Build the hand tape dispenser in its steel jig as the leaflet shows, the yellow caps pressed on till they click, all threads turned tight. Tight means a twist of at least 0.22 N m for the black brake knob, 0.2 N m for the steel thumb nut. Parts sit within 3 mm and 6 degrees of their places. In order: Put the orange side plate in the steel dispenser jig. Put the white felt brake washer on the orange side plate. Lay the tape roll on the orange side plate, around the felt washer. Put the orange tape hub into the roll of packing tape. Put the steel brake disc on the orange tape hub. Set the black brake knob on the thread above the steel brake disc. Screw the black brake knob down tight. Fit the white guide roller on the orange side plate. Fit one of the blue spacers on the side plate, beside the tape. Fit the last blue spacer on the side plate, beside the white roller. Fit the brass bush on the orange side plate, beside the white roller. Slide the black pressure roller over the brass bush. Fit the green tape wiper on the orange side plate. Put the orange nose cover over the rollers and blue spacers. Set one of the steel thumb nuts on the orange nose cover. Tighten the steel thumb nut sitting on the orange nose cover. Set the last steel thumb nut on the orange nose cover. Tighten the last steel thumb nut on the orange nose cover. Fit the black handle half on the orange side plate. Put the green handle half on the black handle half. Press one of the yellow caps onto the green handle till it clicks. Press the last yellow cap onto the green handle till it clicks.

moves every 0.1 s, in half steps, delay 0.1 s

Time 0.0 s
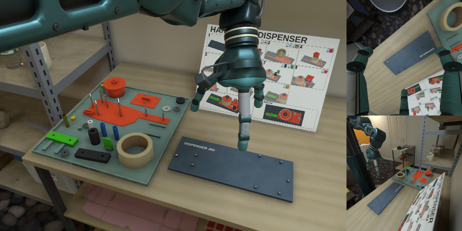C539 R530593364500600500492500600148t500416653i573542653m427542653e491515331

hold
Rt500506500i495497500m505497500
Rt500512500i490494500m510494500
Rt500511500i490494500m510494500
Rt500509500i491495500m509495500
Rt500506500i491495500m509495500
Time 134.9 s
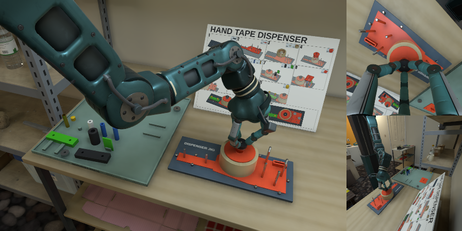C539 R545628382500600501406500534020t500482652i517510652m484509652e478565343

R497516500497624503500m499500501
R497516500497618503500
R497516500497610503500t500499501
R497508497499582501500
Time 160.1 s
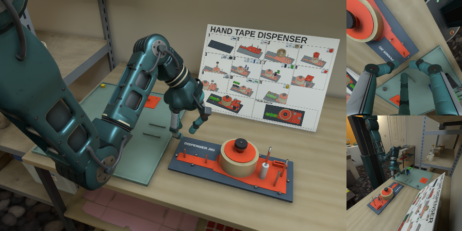C539 R503625389501600500400501495027t500478653i518511653m481511652e458597336

R380500537501458501500
R382502541500456503500
R383502546500456503500
R383502549500458503500
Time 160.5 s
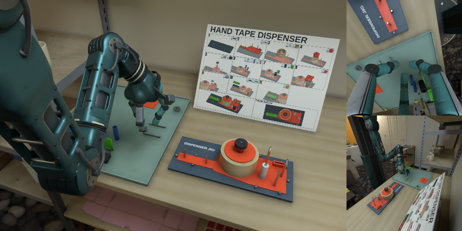C539 R477625397501600500406501465027t500478653i518511653m481511652e451598333

R384500550500458503500
R394500549500462503500
R407506545501468501500
R430520537501478501500
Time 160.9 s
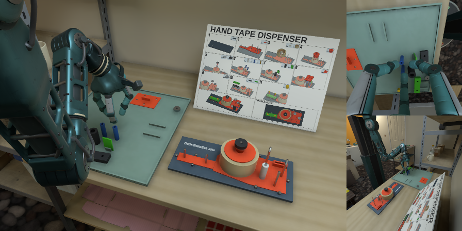C539 R454625407501600500421500439027t500478653i518511653m481511652e447597338

R454534527500486503500
R476538515
R490534507501498501500
R499522501
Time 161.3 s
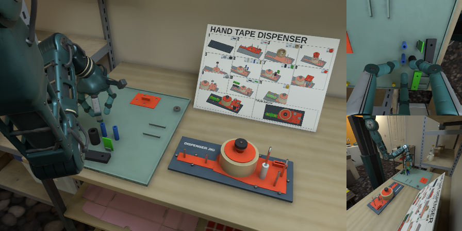C539 R443630412500600499429500430027t500478653i518511653m481511652e444597341

R503510500
R501504499
R500502500
hold
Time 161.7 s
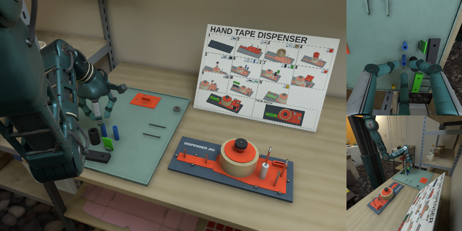C539 R442634413500600500429500430027t500478653i518511653m481511652e444597339

hold
R500510500
R500518500
R501524499
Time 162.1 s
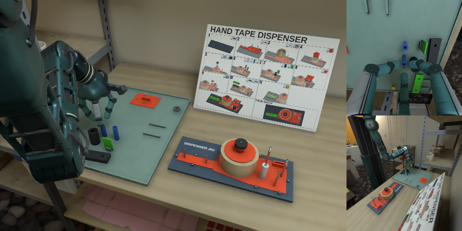C539 R442635413500600500429500430027t500478653i518511653m481511652e444597339

R501526501
R501522501
R500514500
hold
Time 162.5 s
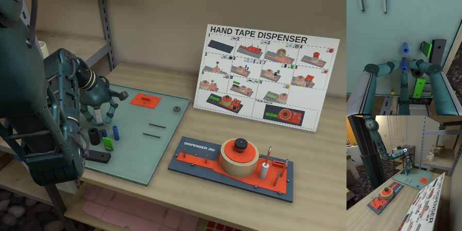C539 R443640413500600500429500430027t500478653i518511653m481511652e445597338

hold
R500500500
hold
Rt500503500i497498500m502499500
Rt500505500i495497500m504498500
Rt500505500
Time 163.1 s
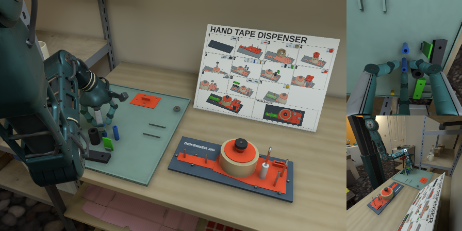C539 R443640413500600500429500430026t500478653i518510653m481511652e445597338

Rt500505500i495497500m504498500
Rt500505500i495497500m504498500
Rt500505500i495497500m504498500
Rt500505500i495497499m504498500
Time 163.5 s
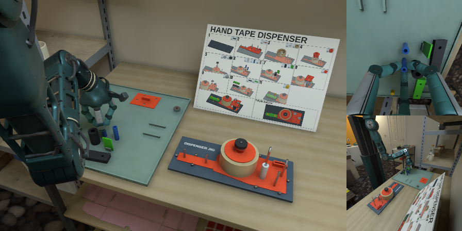C539 R443640413500600500429500430014t500485653i512507653m486508652e445597338

Rt500502500i497499499m501500500
Rt500505497i492496496m506497497
Rt500509494i487493492m511494493
R500498500t500512493i484491490m514492491
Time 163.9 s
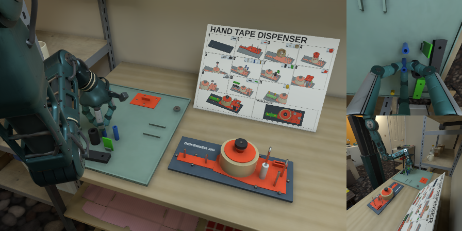C539 R443640413500600500429500430010t500486653i511506653m487507652e445597338

R500484500m513493493
R501466499i486492491
R504444499
R513426499500504500500
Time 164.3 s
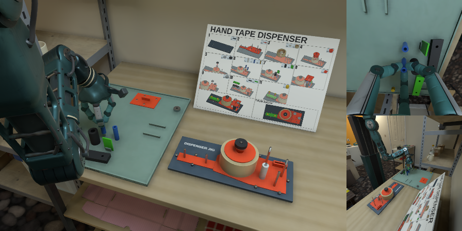C539 R443635413500600500429500430009t500487652i510506652m488507652e444597338

R537412501500510500500
R564412500500518500500
R595440500499528501500
R619476500497536500500
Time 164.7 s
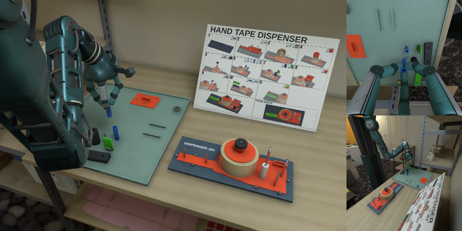C539 R452618413500600501422500437009t500487652i510506652m488507652e445595344

R630496497499538499500
R632500493499538499500
R630500486499538499500
R630500483500538497500
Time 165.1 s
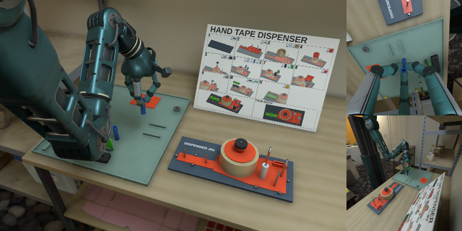C539 R483616411499600500406499465009t500487652i510506652m488507652e456593350

R629500479500536497500
R628500474500534497500
R626502470501532499500
R627502464501532499500i487492492m511492493
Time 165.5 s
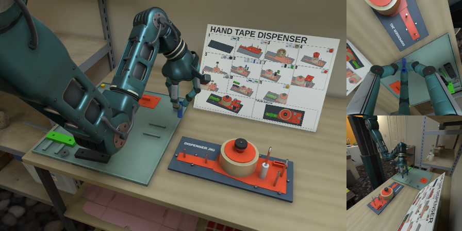C539 R507616406499600500401499486009t500487652i510506652m488507652e464591352

R624500459499532499500
R623500454499532499500
R620500449500530497500
R617500446500528497500
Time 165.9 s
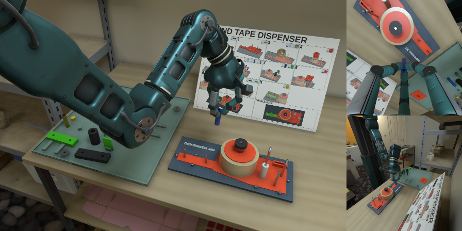C539 R534616397499600500401499510009t500487652i510506652m488507652e477587353

R607500444500526497500
R597500445500524497500i487491492m511492493
R582500452500520497500i487491492m511492493
R564500460499514499500i488491492m511492493
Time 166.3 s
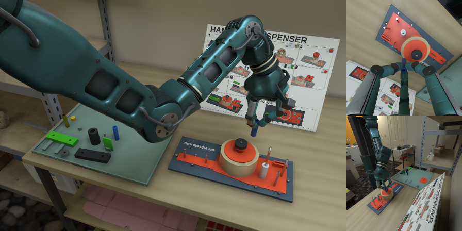C539 R556617385499600500404499528009t500487652i510506652m488507652e489582352

R543502473500510500500i488491492m511492493
R529504484i488491492m511492493
R513506493i488491492m511492493
R504506499499502499500i488491492m511492493
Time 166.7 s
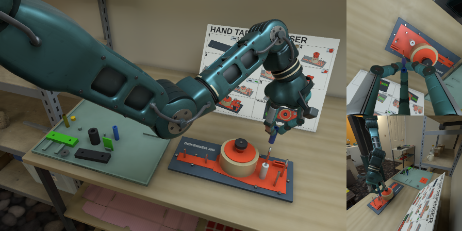C539 R565617380499600500406499534009t500487652i510506652m489507651e496578351

Ri488491492m511492493
R499502501i488491492m511492493
Rt500510496i490492494m508493495
Rt500508496i492493495m506494496
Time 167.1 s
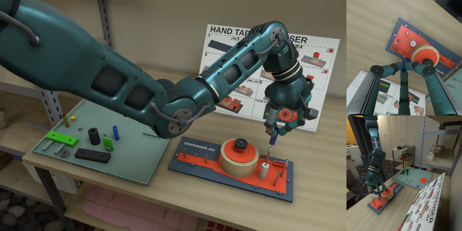C539 R565618380500600500406500535009t500487652i510506652m489507651e496578351

Ri492493495m506494496
Rt500509496i492493495m507494496
Ri492493495m507494496
R499508499499500499500i492492495m507494496
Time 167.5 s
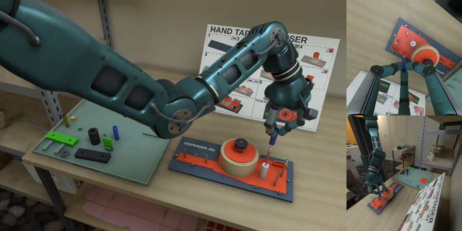C539 R565618380500600500406500535009t500487652i510506653m488507652e496578351

R497518500497500497500i492492495m507494496
R497520500i492492495m507494496
R500518500i492492495m507494496
R500526500i492492495m507494496
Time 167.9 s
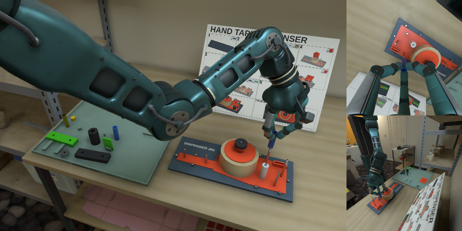C539 R565621380501600499406501535009t500487653i510506653m488507652e495579351

R500538500i492492495m507494496
R500546500i492492495m507494496
R500548500i492492495m507494496
R500546500i492492495m507494496
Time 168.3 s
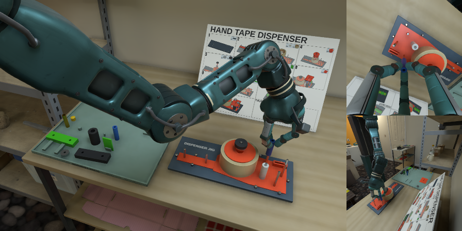C539 R565630380501600498406501535009t500487653i511506653m488507652e494580350

R500540500i492492495m506494496
R500532500i492492495m506494496
R500522500i492492494m506494496
R500510500t500509495i492492494m506494496
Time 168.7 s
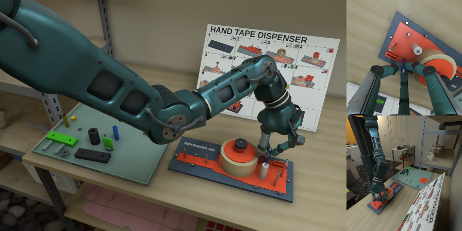C539 R565638380501600498406501535009t500487653i511506653m488507652e493580350

Ri492492495m506494496
Ri492492495m507494496
Ri492492495m507494496
Rt500509496i492492495m507494496
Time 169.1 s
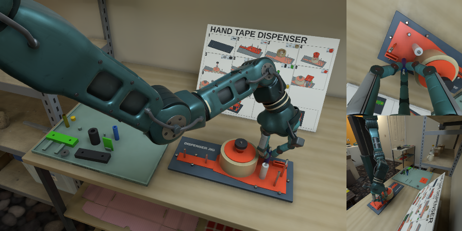C539 R565638380501600499406501535009t500487652i511506653m488507652e493580349

Rt500507497i494494496m505495497
Rt500502499i498498499m502498499
Rt500499500i501500500m499500500
Rt500499500i501501500m499501500
Rt500498500i502501500m498501500
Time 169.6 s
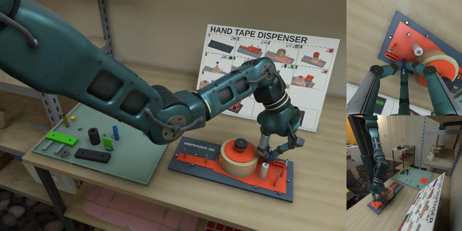C539 R565638380501600499406501535011t500486653i511507653m487507652e493580349

Rt500498500i502501500m498501500
Rt500496500i503502500m497502500
Ri504503500
hold
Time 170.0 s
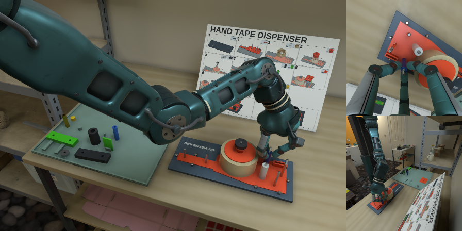C539 R565638380501600499406501535017t500483653i514508653m485509652e493580349

hold
hold
hold
R500486500t500497500i502501500m498501501
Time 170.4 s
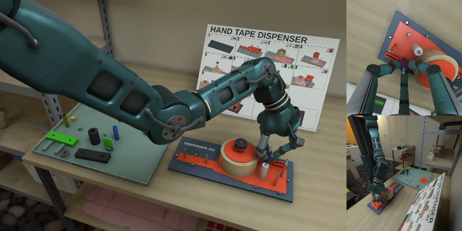C539 R565638380501600499406501535022t500481653i517510653m483510652e493580349

R497470503
R488452511500496500500t500498500
R477442522500492500500m499501500
R452450543500486500500
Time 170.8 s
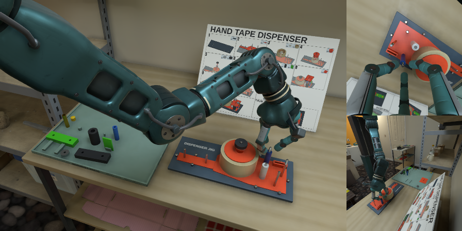C539 R563631382501600499406502533026t500478653i519511653m482510653e493581350

R428466561500480500500
R412484570499476501500
R404494570499474501500
R397500566500472503500
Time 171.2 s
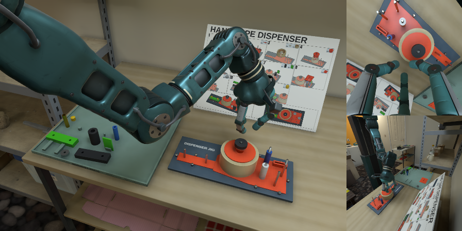C539 R548625395502600499402502519027t500478653i519511653m481511653e485583353

R394500560501472501500
R391500554501472501500
R387502547500472503500
R385502542500470503500
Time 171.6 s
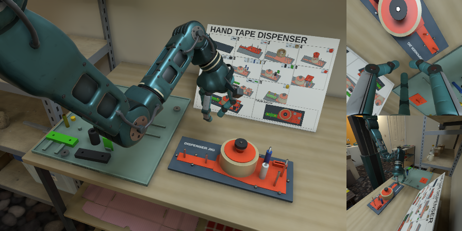C539 R525624407502600499400502498027t500478653i519511653m481511653e474588355

R383500534500470503500
R382500527501470501500
R379500519501470501500
R378500509500468503500
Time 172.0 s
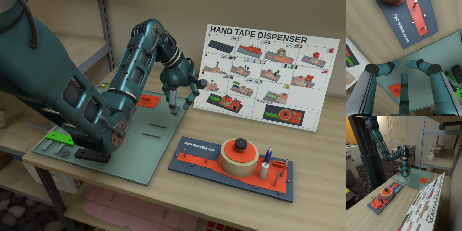C539 R499625414501600500403501476027t500478653i519511653m481511653e462591353

R378500503500468503500
R378500495500468503500
R381500489500466503500
R390502481500468503500
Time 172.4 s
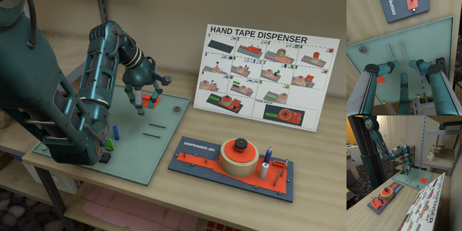C539 R470624413501600500413501450027t500478653i519511653m481511653e451595345

R404504478500472503500
R430520482501480501500
R456536486500486500500
R479540493499492501500
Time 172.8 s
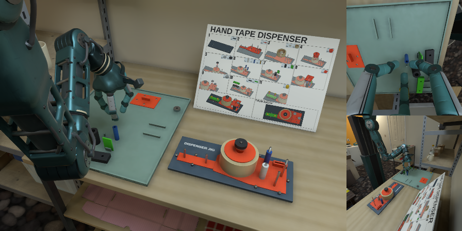C539 R455627410501600500422501438027t500478653i519511653m481511653e447597340

R493532498
R500520500
R500510500
R500504500
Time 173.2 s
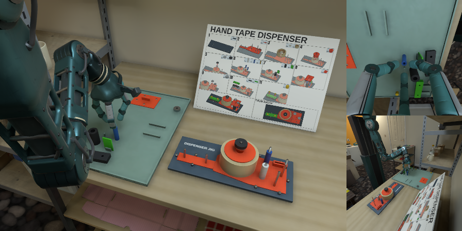C539 R453633409500600500423500436027t500478653i519511653m481511653e447598336

R500502500
hold
hold
R500510500
R500518500
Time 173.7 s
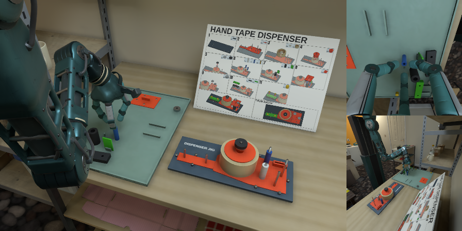C539 R453634409500600500423500436027t500478653i519511653m481511653e447598336

R499526499
R499526499
R500522500
R501514501
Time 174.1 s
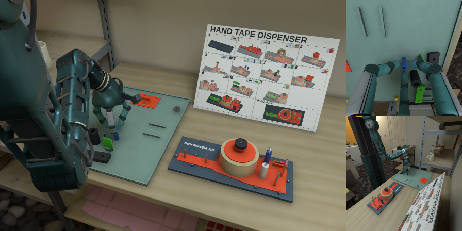C539 R453639409500600500423500436027t500478653i519511653m481511653e447598335

hold
R500502500
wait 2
Rt500506500i495497500m505497500
hold
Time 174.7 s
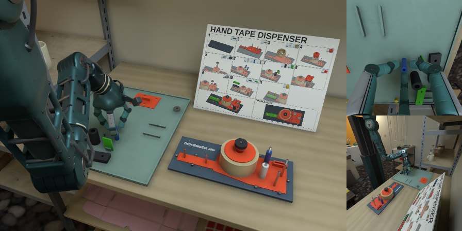C539 R453640409500600500423500436027t500478653i519511653m481511653e447598334

Rt500506500i495497500
Rt500506500i494497500m505497500
Rt500506500i494497500m505497500
Rt500506500i494497500m505497500
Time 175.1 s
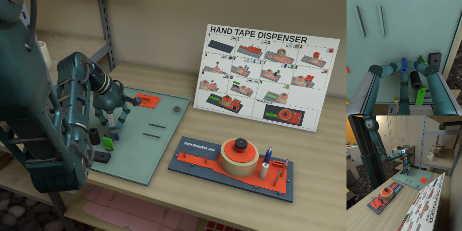C539 R453640409500600500423500436014t500485653i513508653m486508653e447598334

Rt500503498i495497497m504498498
Rt500507495i490494493m509495494
Rt500511493i485492490m514492491
Rm514492491
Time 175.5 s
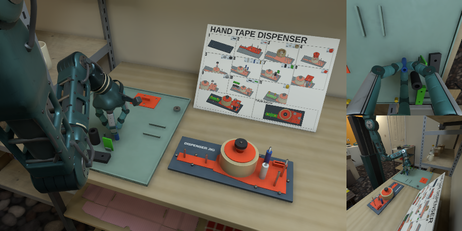C539 R453640409500600500423500436010t500487653i512507653m488507653e447598334

R500490500
R500474500
R501454499
R506432494500502500500
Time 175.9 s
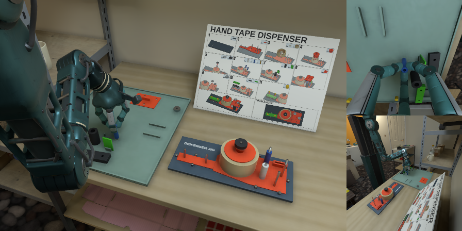C539 R453638409500600500423500436009t500488652i511507653m489506652e447598335

R517414486500508500500
R534400478500514500500
R561412469500524500500
R591442459497536500500
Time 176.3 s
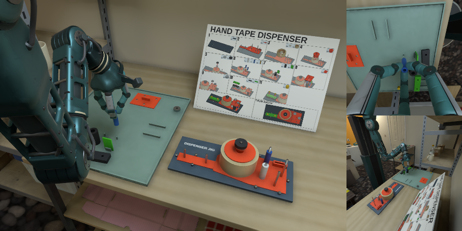C539 R457621406500600501420501440009t500488652i511507653m489506652e447597339

R615472456497546500500
R627490456497552500500
R628500460499552499500
R629502464499550499500
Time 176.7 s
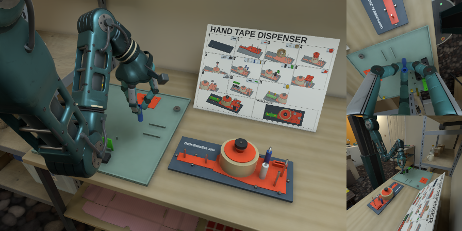C539 R479612398499600500405499468009t500488652i511507653m489506652e453596342

R629500467499548499500
R632500470499546499500
R632502470500544497500i485491491
R632502470500540497500
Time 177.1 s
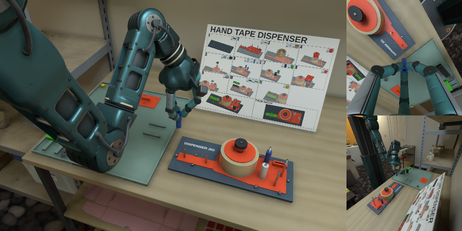C539 R506612391499600500400499503009t500488652i511507653m489506652e464594345

R632500467499538499500
R629500464499536499500
R628500460500534497500
R628502457500532497500
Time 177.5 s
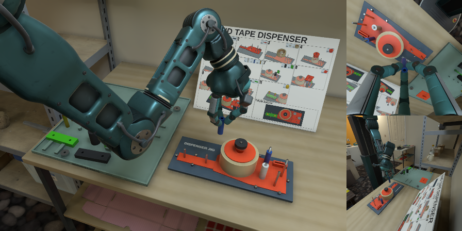C539 R534612384499600500405499530009t500488652i511507653m489506652e478589349

R624502453500528497500
R614500454500526497500
R598502458500522497500
R581508466499518499500
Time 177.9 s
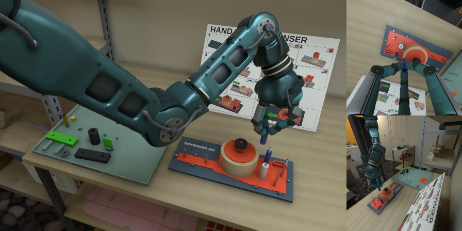C539 R559613374499600500413499550009t500488652i511507653m489506652e494580349

R558516477499512499500
R533524488
R513524496500502497500
R501516499
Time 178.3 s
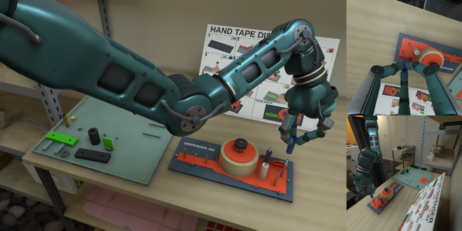C539 R573616369499600500418499558009t500488652i511507653m489506652e502574348

R499508501
hold
hold
hold
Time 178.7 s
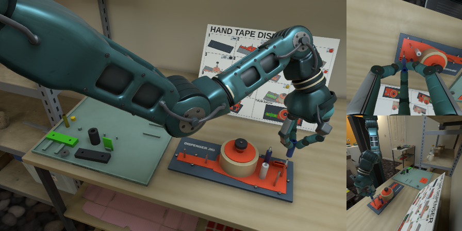C539 R573618369500600500418500558009t500488652i511507653m489506652e502575348

R501510499500500503500
R503520500499500504500
R501522501499500504500i486490491m512493493
R499522501i486490491
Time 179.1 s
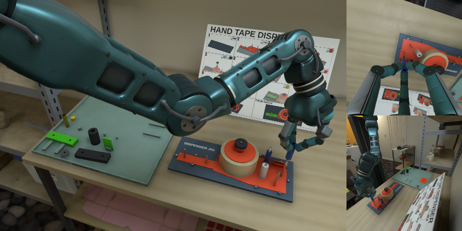C539 R573621369498600499418499558009t500488652i511507653m489506652e503574348

R500530500i485490491
R500542500i485490491
R500546500i486490491
R500544500i486490491
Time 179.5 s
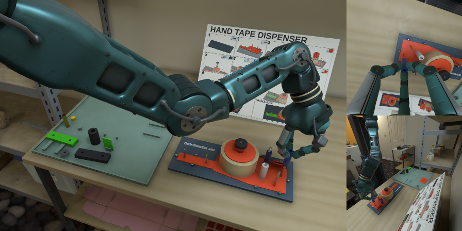C539 R573628369497600499419498558009t500488652i511507653m489506652e503574348

R500542500i486490491
R499540499i485490491
R500532500i485490490
R500522500i486490491
